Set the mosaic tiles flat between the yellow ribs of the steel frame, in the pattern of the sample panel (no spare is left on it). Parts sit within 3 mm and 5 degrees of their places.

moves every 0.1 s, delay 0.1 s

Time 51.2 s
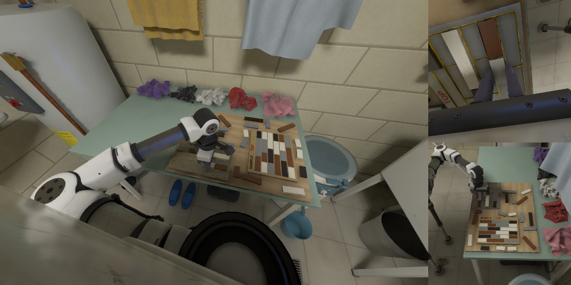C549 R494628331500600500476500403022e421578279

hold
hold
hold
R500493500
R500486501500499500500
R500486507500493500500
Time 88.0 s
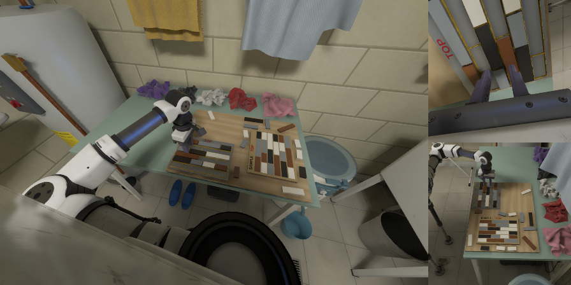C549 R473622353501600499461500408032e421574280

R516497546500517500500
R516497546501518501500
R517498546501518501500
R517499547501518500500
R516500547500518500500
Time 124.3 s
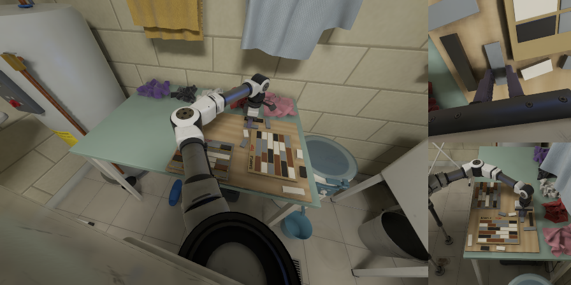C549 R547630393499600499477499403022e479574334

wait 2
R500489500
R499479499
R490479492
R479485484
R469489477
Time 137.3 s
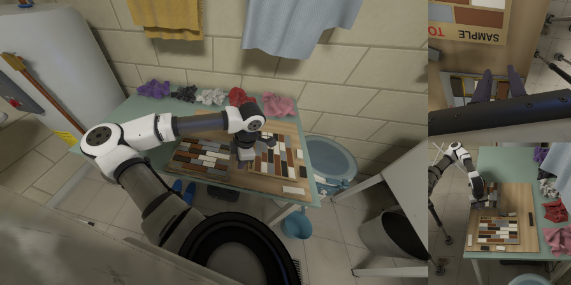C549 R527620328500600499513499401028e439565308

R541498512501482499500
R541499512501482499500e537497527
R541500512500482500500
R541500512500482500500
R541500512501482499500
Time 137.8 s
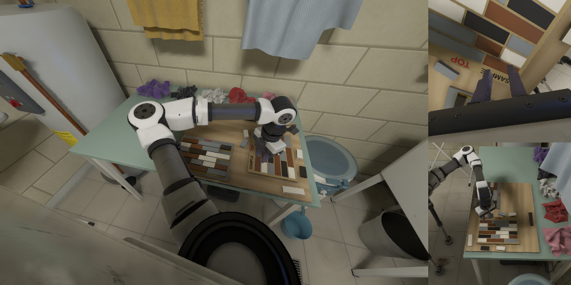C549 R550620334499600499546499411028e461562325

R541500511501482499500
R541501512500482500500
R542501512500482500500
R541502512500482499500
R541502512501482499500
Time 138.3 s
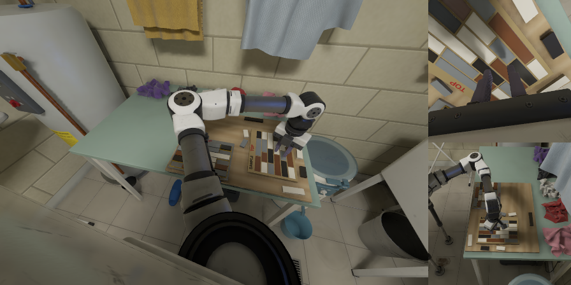C549 R572621341499600499573500432028e483560334

R541503512501482500500
R540504511500482500500
R534506510500483499500
R526507508501486499500
R514504504501492500500
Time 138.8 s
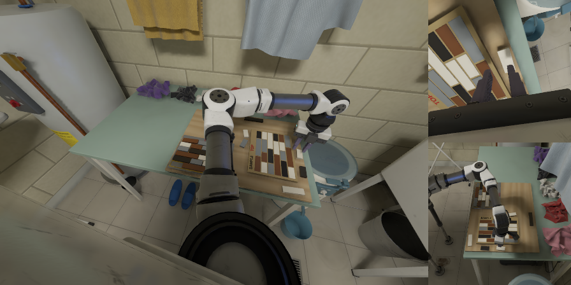C549 R594623347499600498592500461028e505561336

R504501501500497500500
hold
R500500500
R500502500
R500509500
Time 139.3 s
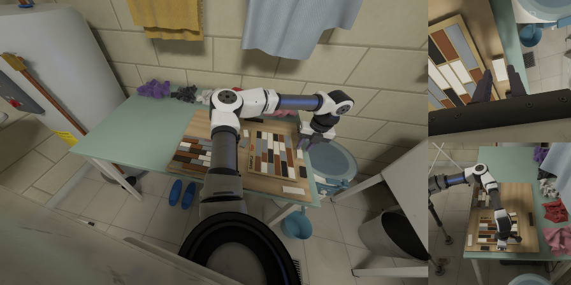C549 R597624348499600499595500468028e508561336

R500515500
R500514500
R500509500
R500505500
hold
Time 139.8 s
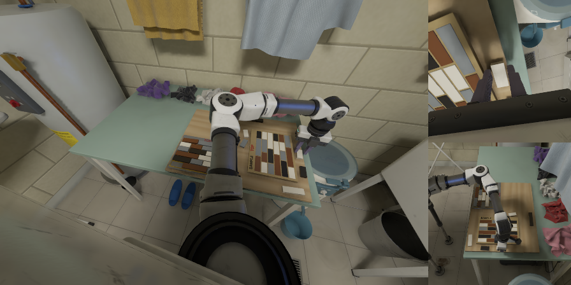C549 R597630348499600499595500468028e509564337

hold
hold
R500499500500500500472
hold
hold
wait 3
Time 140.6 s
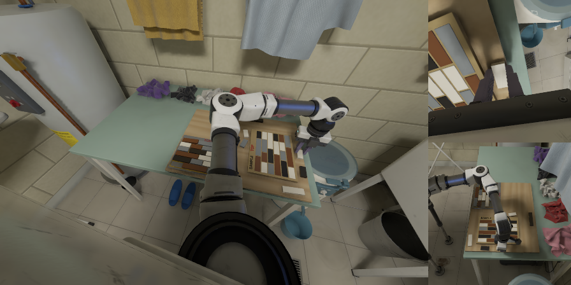C549 R597630348499600499595500468022e509564337

hold
hold
R500490499
R498480499500501500500
R490480500500507500500
R481487500500513500500
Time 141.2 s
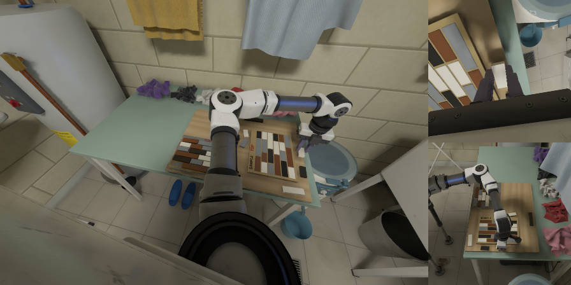C549 R597625348499600499594500466022e508562337

R472491500500516500500e471500499
R466493500500517500500
R463495500500518500500
R462496499500518501500
R463497499500518501500
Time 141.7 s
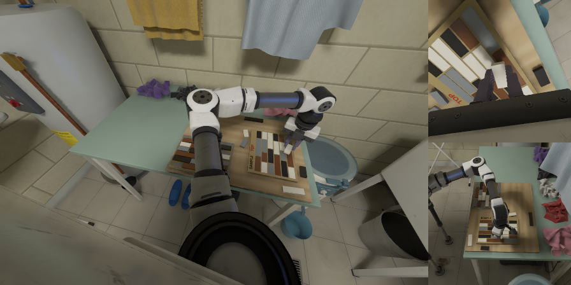C549 R580620347500600500579500438022e492560335

R463498499500518500500
R463499500499518500500
R463499500499518501500
R463500499500518501500
R463501499500518500500
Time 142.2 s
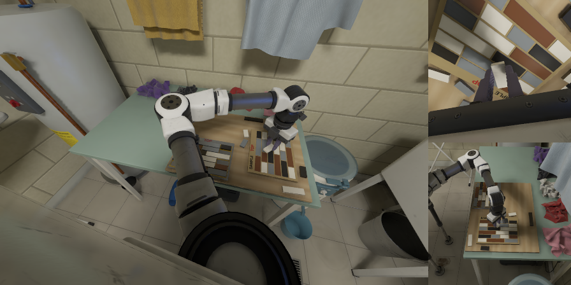C549 R559619347500600499553500415022e473561330

R463501500500518500500
R463501500500518501500
R463501500499518501500
R463501499499518500500
R463502499500518500500
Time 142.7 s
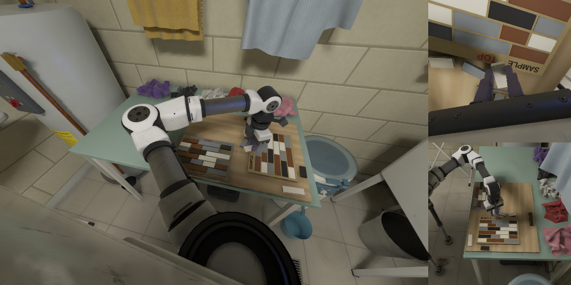C549 R539620347500600499521499402022e455563321

R463502499500518500500e472511478
R463503500500518501500e475509478
R465504500500517501500e476506477
R470504500499516500500e481505480
R476504500499515500500e484506483
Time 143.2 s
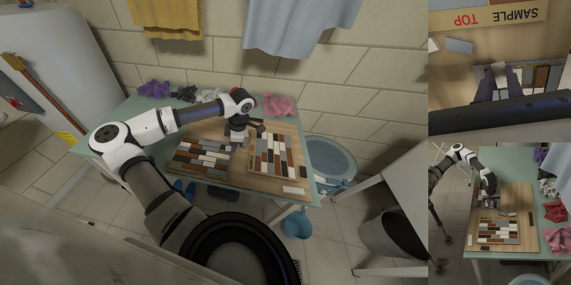C549 R518621347500600499484499401022e438568307

R487503500500509501500e491505491
R496502499e498502498
hold
R500500500
hold
R500504500
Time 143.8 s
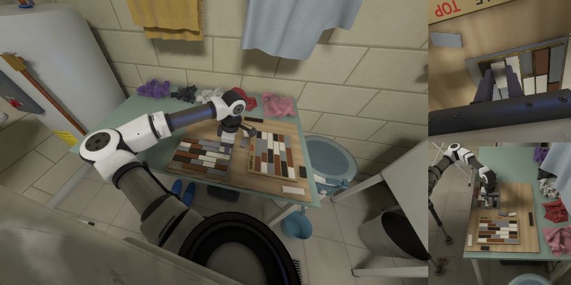C549 R515623346500600499477499403022e436569304

R500508500
R500509500
R500508501
R500506500
R500504500500501499510
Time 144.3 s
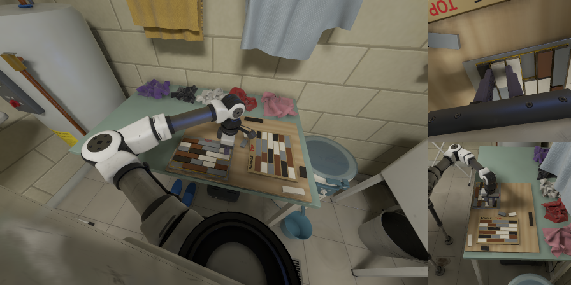C549 R515626347500600499477499403022e435571304

R500502500
R500501500500500500500
R500500500
hold
hold
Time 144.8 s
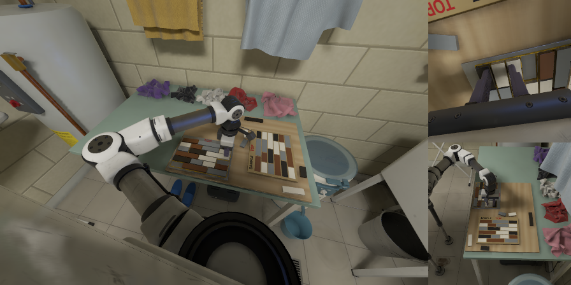C549 R515627346500600499476499403032e435572304

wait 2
R500492500
R502485500500499500496
R509487497500493500500
R517492494500487500500
R526494492500484500500
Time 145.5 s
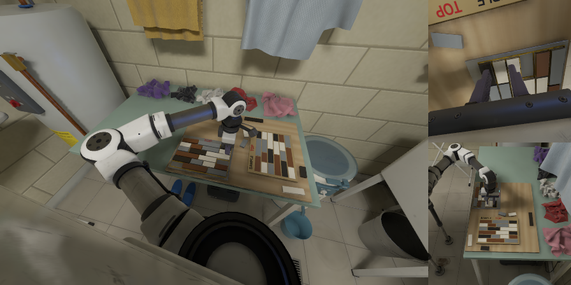C549 R517622346500600499483499401028e437568307

R532495491500482500500
R535497490500481500500
R535498489500481500500
R534498489500482499500
R534498489500482499500
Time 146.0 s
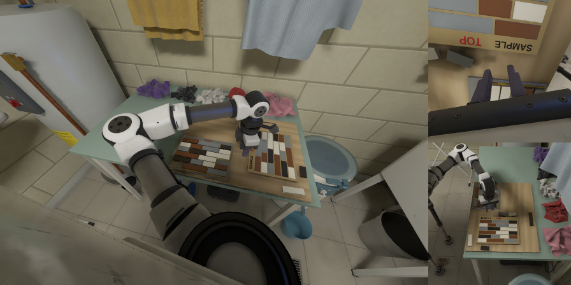C549 R535620340500600499518499402028e450564317

R534499489500481500500
R535500490500481500500
R535499490500482500500
R534499490500482499500
R534500490501481499500
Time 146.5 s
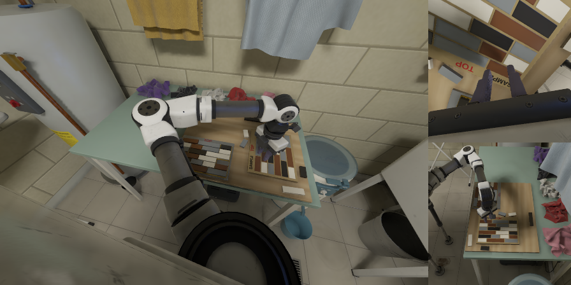C549 R552620335499600499547500412028e463560325

R534501489500481500500e532498514
R534501489500481500500
R534502490500482500500
R534502490500482499500
R534503490500481499500
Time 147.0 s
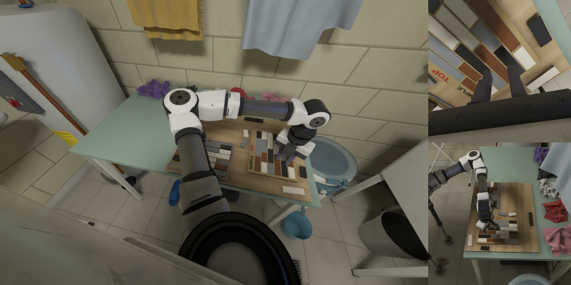C549 R572620329499600499577500437028e484558333

R535503490500481500500
R534504489500482500500
R528506491500483500500
R521507494500485499500
R512504496500491499500
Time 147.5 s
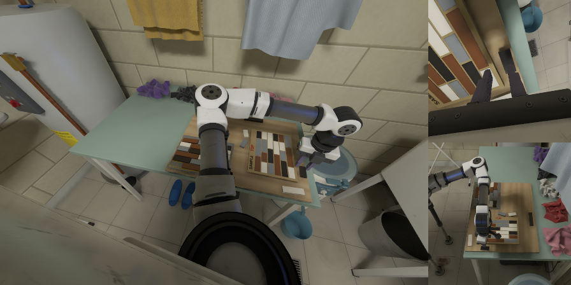C549 R588623324499600499593501464028e499557336

hold
R500500500
hold
hold
hold
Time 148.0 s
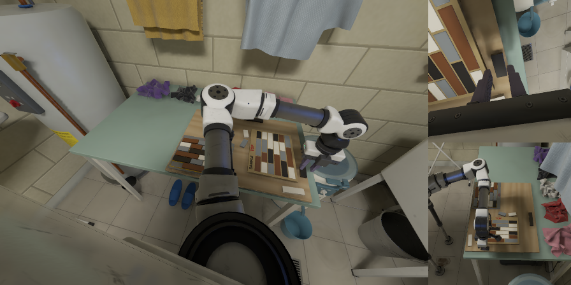C549 R591624323500600499596500471028e502557336

R500508500
R500516500
R500515500
R500509500
R500504500
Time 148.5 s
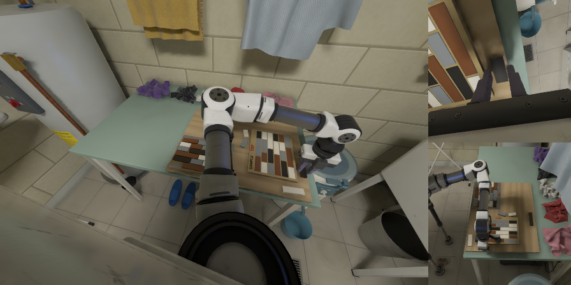C549 R591629323500600499596500471028e503559336

hold
hold
hold
R500500500500500500472
hold
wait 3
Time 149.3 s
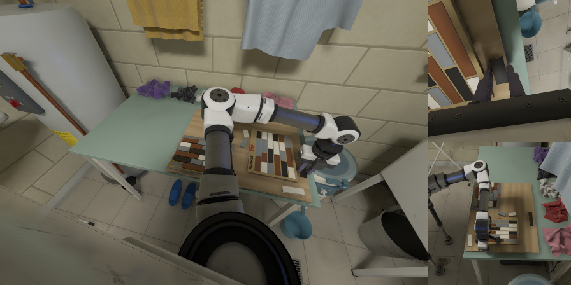C549 R591630323500600499596500471023e503560336

hold
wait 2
R500489500
R499480500500501500500
R491481501501507500500
R481487503500513500500
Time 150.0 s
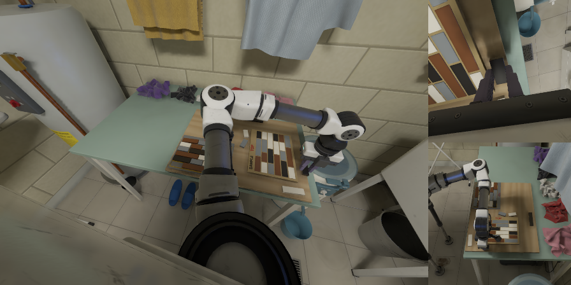C549 R591624323500600499595500469022e502558336

R472491505500516500500
R465494505500518501500e465504496
R463495504500519501500e463505494
R463497504500519500500
R463497505500518500500
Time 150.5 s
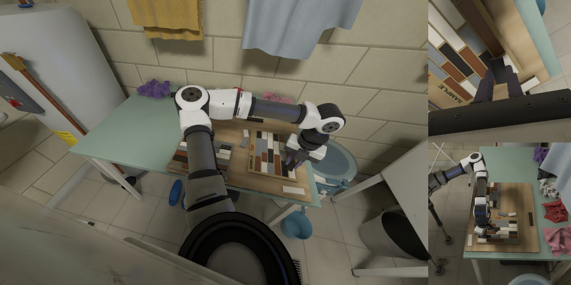C549 R574620325500600500580500440022e486557334

R463498505500518501500
R464499505500518501500
R464499505500518500500
R463499505500519500500
R463500505500519501500
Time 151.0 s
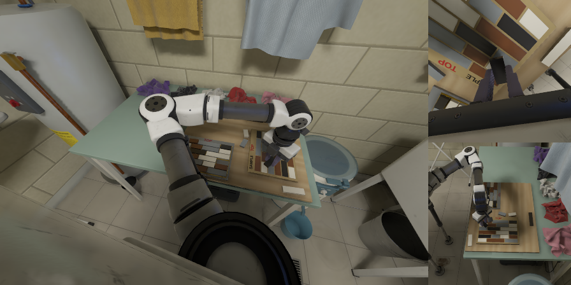C549 R552619328501600500551500414022e461560324

R463501505499518501500
R464501505499518500500
R463501505500519500500
R463501505500519501500
R464502505500518501500
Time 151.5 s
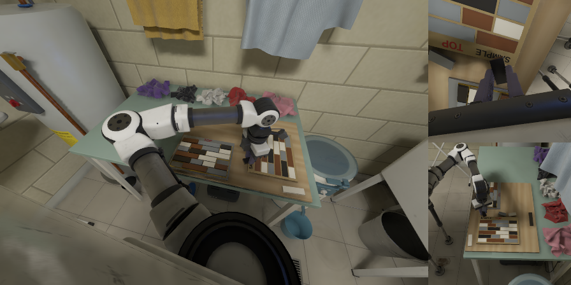C549 R533619331501600500522499402022e446563315

R464503505500518500500
R463503504500519500500
R464503504500519501500e479512474
R469504504500517501500
R477505503499515500500
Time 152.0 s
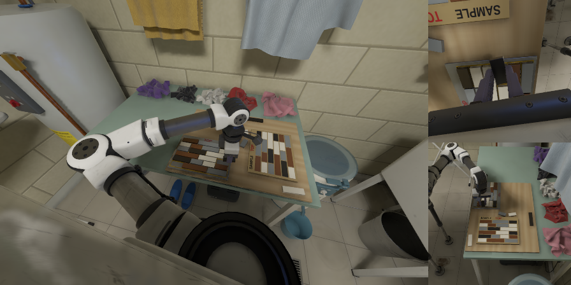C549 R512621334501600499484499401022e430571297

R487503502499509500500
hold
hold
hold
R500505500
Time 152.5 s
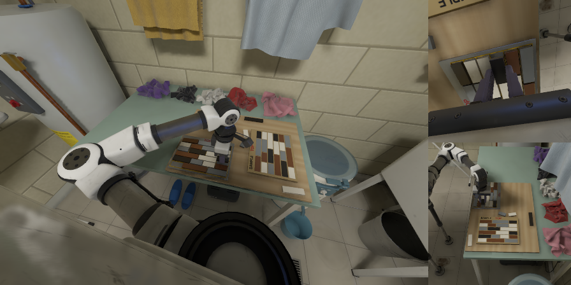C549 R509622334500600498476499403022e429572295

R500509500
R500510500501500500500
R500508500
R500506500
R500504500500500500510
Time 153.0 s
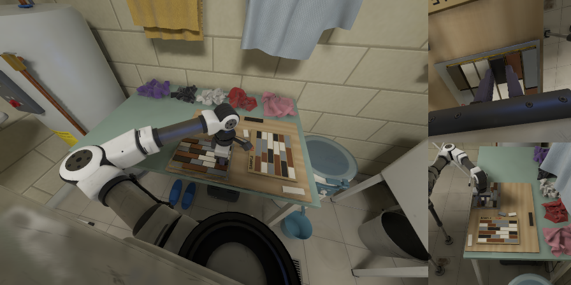C549 R509627334500600499476499403022e428574294

hold
hold
hold
hold
hold
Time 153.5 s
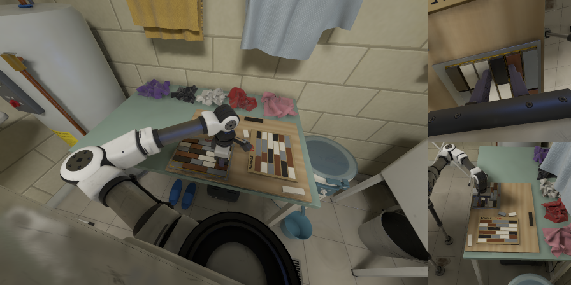C549 R509627334500600499476499403032e428574294

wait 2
R500492500
R501485501500501500496
R504487506500507500500
R508492512500513500500
R512495518500516500500
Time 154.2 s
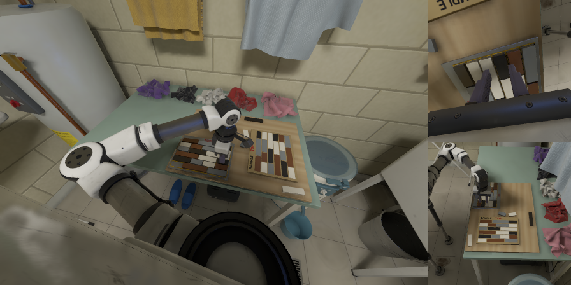C549 R511622337500600499467499406028e430571297

R515496522500518500500
R516497524500519500500
R516498524500518500500
R515498524501518500500
R515498524501518500500
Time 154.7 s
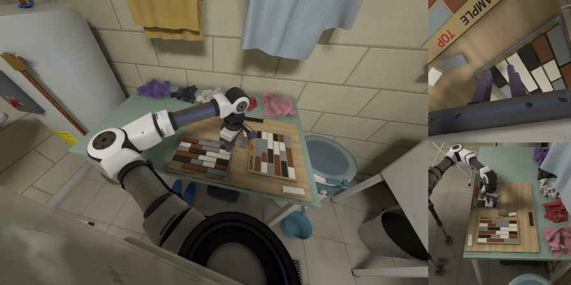C549 R518621348500600499439499420028e438571307

R516499524500518500500
R516499524500518500500
R515499524501518500500
R515500524501519500500
R516501523501519500500
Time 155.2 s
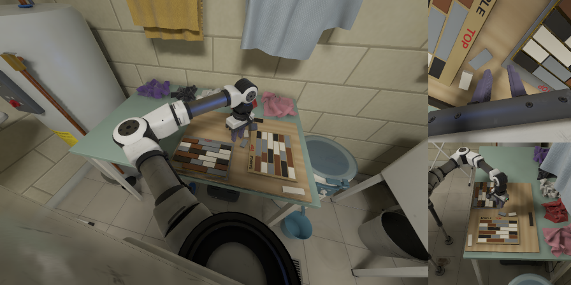C549 R527620361500600499416499446028e448571317

R516502523500518500500
R515502524500518500500
R515502524501518500500
R516503524501518500500
R515505523500518500500
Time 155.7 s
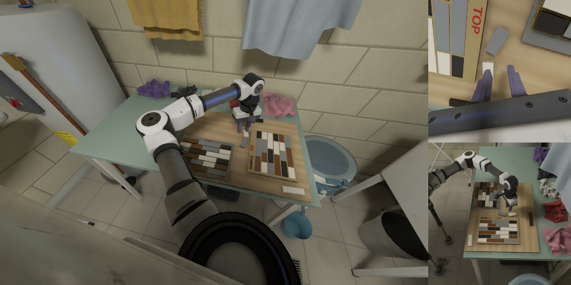C549 R535621374500600499402499479028e459571325

R513506520500517500500
R510507515501515500500
R505505508501509500500
hold
hold
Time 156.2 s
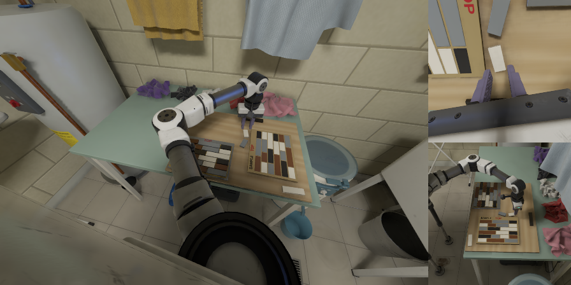C549 R541624382500600499400500503028e468572330

hold
R500508500
R500515500e499513500
R500515500e499513500
R500509500e499505500
R500504500
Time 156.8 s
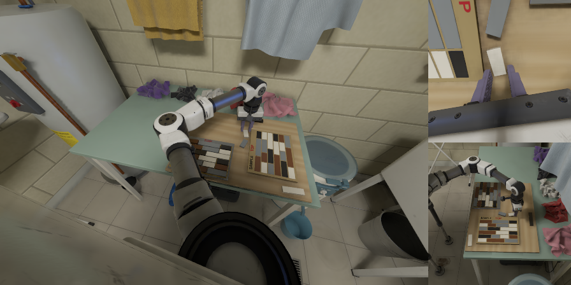C549 R541629382500600499400500503028e468576330

R500501500
hold
hold
R500500500500500499472
hold
hold
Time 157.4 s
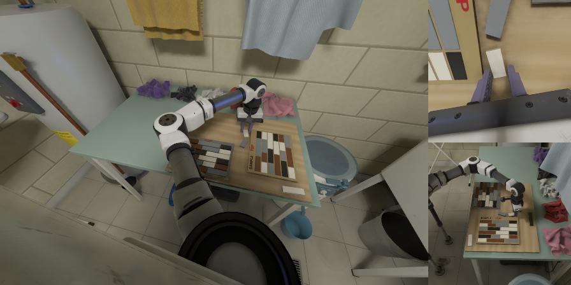C549 R540630382500600499400500503028e468576329

hold
hold
hold
hold
hold
R500489500
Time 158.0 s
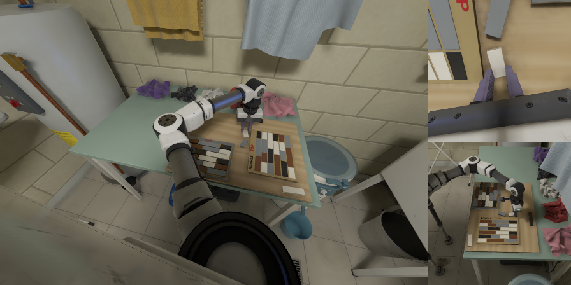C549 R541630382500600499400501503022e468576329

R498480498500499500500
R490480493500494500500
R479487488499488500500
R468491482499483500500
R461493477500482500500
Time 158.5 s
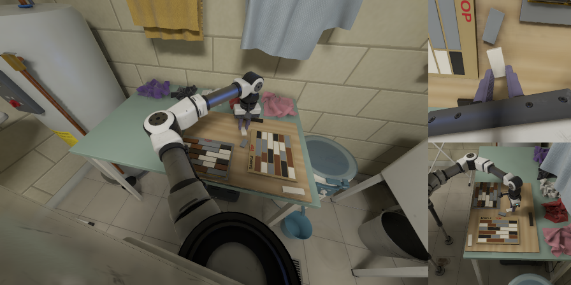C549 R532622377500600499401500487022e459572325

R458495475500482500500
R458496475499481500500
R459497476499481500500
R459498476499482500500
R458499476499482500500
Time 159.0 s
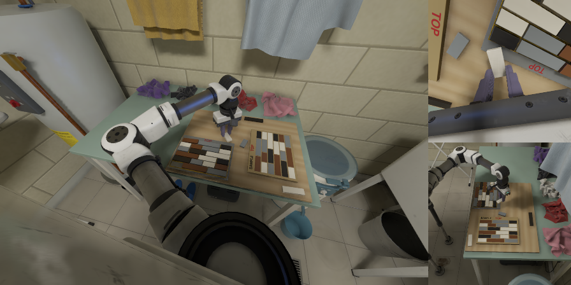C549 R512619365501600500410501457022e442571312

R458500475500482500500
R458501475500482500500
R458501476499481500500e475506460
R459501476499481500500
R459501476499482501500
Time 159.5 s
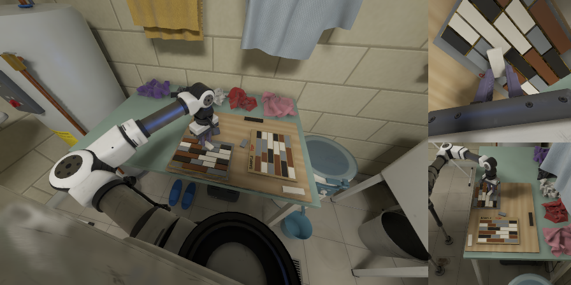C549 R487619350501600500433501426022e424573286

R458501476500482501500
R458502476500482500500
R458503475500482500500
R460504476499482500500
R466505480499482500500
